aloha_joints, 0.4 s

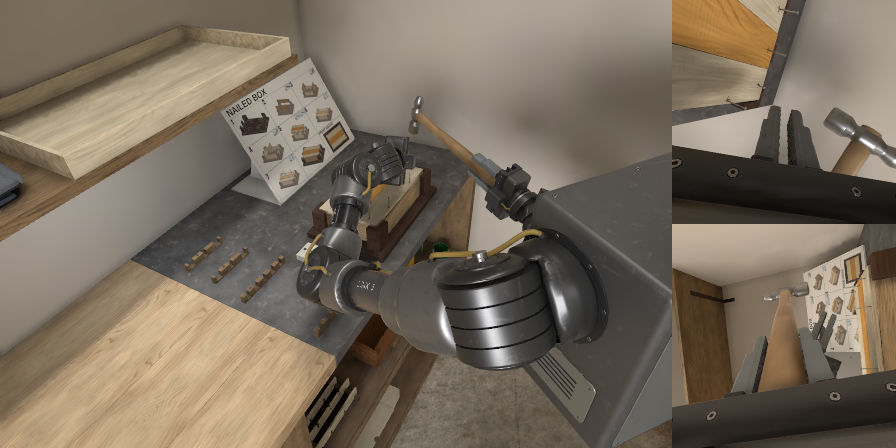R joints 23 13 -67 119 62 -24 -99, 557 -63 1009, 96 16 21, 21 4 -98, 32. L joints 54 17 -42 83 -42 -32 -30, 731 26 966, 68 -59 -44, 34 -29 90, 10. Torso joints 705. Base. Camera -197 508 1589, 75 -23 -62, -36 -93 -9
[0.939, 0.291, -0.729, 1.453, -0.730, -0.562, -0.528, 0.09, 0.406, 0.226, -1.166, 2.084, 1.090, -0.416, -1.732, 0.29, 0.705, 0.000, 0.000, 0.000]

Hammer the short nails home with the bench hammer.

[0.938, 0.292, -0.729, 1.457, -0.731, -0.564, -0.527, 0.09, 0.392, 0.227, -1.178, 2.018, 1.096, -0.489, -1.681, 0.00, 0.705, 0.000, 0.000, 0.000]
